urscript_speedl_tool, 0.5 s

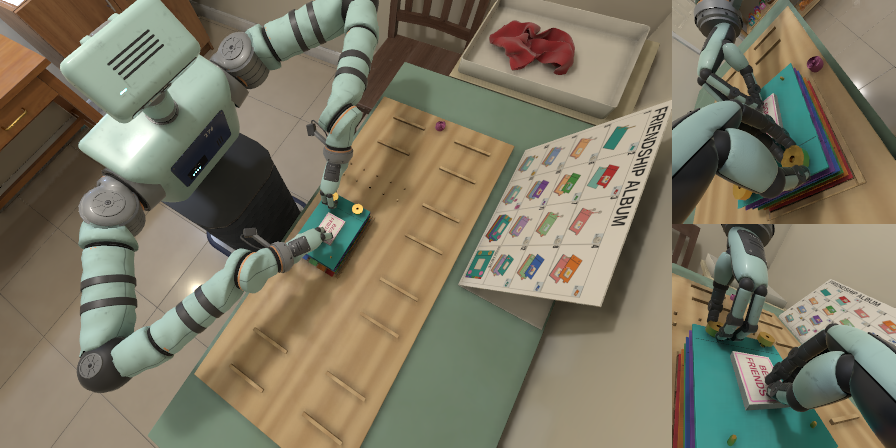R -119 685 240, 26 88 41, 89 -38 25, 0, tips 12 35 104, 19 42 105, 3 40 104. L -93 692 345, 1 100 1, 29 -2 96, 18, tips 16 -25 104, 18 -57 105, 3 -53 105. Base. Camera 1551, -12 93 36, 99 13 0

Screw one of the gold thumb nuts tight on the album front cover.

speedl(in_tool([0.000, 0.000, 0.000, 0.00, 0.00, 0.00]), a=5) # right
rq_move(255) # right
set_thumb([0.000, 0.000, 0.000]) # right
set_index([0.000, 0.000, 0.000]) # right
set_middle([0.000, 0.000, 0.000]) # right
speedl(in_tool([0.002, -0.004, -0.002, 0.02, 0.00, 2.03]), a=5) # left
rq_move(248) # left
set_thumb([-0.003, -0.001, 0.000]) # left
set_index([0.000, 0.000, 0.000]) # left
set_middle([0.000, 0.000, 0.000]) # left
set_base([0.000, 0.000, 0.000])
